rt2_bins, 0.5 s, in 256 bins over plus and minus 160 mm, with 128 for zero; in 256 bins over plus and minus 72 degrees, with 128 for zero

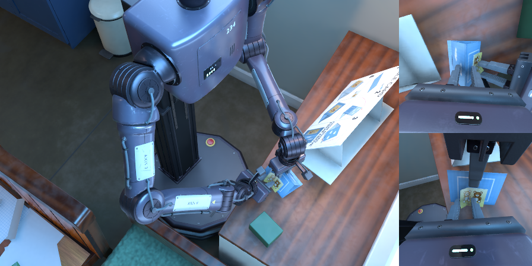R 348 11 23, 14 73 -67, 99 -13 7, 26. L 377 57 62, 1 0 -100, -33 -94 0, 25. Base. Camera 567 -520 1425, -33 33 -88, 75 66 -4

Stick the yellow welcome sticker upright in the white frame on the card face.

0 128 128 128 128 128 128 255 128 128 128 128 128 128 199 128 128 128
